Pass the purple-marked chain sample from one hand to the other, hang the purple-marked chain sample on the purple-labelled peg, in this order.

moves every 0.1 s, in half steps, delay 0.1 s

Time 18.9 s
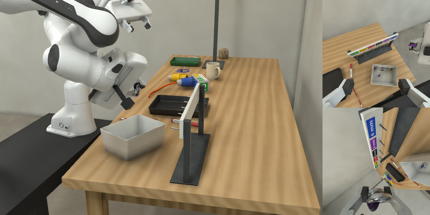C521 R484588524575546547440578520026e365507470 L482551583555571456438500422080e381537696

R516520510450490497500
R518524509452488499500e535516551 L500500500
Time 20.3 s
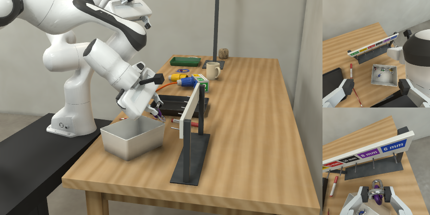C521 R498608531573568495468528410026e384526510 L482551583555571456438500422080e380537695

R518526505460488493500e504550554
R514520504468490495500e501542544
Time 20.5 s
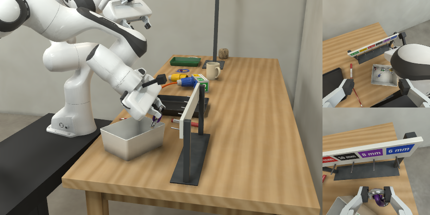C521 R500611532574566490472516405026e385531515 L482551583555571456438500422080e380537695

R508512504480494497500
R506506502490498498500
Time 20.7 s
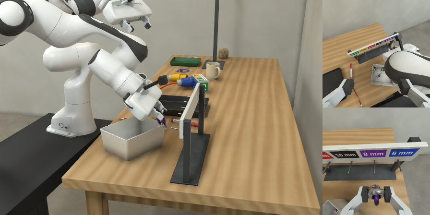C521 R502613532576563484477503403026e386536520 L482551583555571456438500422080e380537695

hold
hold
